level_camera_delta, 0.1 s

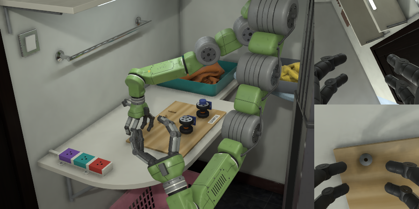R -114 905 1571, 0 100 0, 61 0 79, 54, tips 19 -35 135, 18 35 135, -18 35 135, -18 -35 135. L -43 544 972, -36 -73 58, -89 45 1, 61, tips 19 39 147, 18 -39 147, -18 -39 147, -18 39 147. Base. Camera 1697, -2 44 90, 100 4 0

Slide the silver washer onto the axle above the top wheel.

R500506500500500500492t500505496i500495496m500495496r500505496 L500500500500500500501t500500500i500500500m500499500r500501500 B500500500
